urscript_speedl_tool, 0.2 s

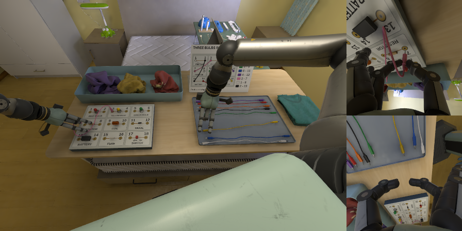R 148 538 391, -9 99 -7, -9 -8 -99, 19, tips 0 -19 129, 23 101 131, 0 17 131, -23 101 131. L -507 593 396, 25 89 38, -86 3 51, 4, tips 0 12 144, 23 -78 145, 0 -10 146, -23 -79 145. Base. Head -19 54. Camera 685, 0 81 58, 100 0 0

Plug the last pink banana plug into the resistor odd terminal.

speedl(in_tool([0.086, 0.012, 0.174, 0.05, 0.17, -0.36]), a=5) # right
rq_move(216) # right
set_thumb([0.000, 0.000, 0.000]) # right
set_index([0.000, 0.000, 0.000]) # right
set_middle([0.000, 0.000, 0.000]) # right
set_ring([0.000, 0.000, 0.000]) # right
speedl(in_tool([0.000, 0.000, 0.000, 0.00, 0.00, 0.00]), a=5) # left
rq_move(255) # left
set_thumb([0.000, 0.000, 0.000]) # left
set_index([0.000, 0.000, 0.000]) # left
set_middle([0.000, 0.000, 0.000]) # left
set_ring([0.000, 0.000, 0.000]) # left
set_base([0.000, 0.000, 0.00])
set_head([0.00, 0.00])
